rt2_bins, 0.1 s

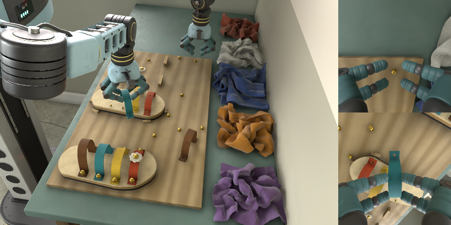R 375 -62 90, 0 0 -100, -88 -48 0, 16, tips 19 -15 108, 19 16 108, -19 17 108, -19 -15 108. L 562 309 33, 0 0 -100, 100 0 0, 20, tips 18 18 109, 19 -18 109, -19 -18 109, -19 18 109. Base. Camera 569 -697 663, -7 72 -69, 99 14 4

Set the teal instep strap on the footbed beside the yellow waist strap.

0 125 138 126 127 128 107 254 128 128 128 128 128 128 128 128 128 128 128 128 128 128 128 128 128 128 207 128 128 128 128 128 128 128 128 128 128 128 128 128 128 128
